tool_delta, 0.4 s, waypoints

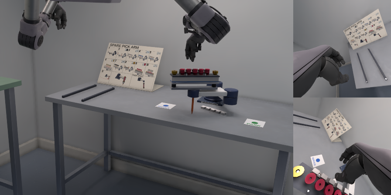R 233 275 1682, 0 100 2, -19 -2 98, 40, tips 15 19 124, 23 74 125, 5 74 125, -11 40 66, -27 37 60. L -462 157 1853, 0 100 0, -17 0 -99, 34, tips 15 -23 124, 23 -71 125, 5 -71 125, -11 -40 66, -27 -37 59. Base. Camera 564, 1 28 96, 100 -3 0

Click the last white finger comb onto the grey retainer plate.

R499502499500500500501t500500500i500499500m500500500r500500500l500500500 L500498499500500500501t500500500i500500500r500500499l500500500 B591467566
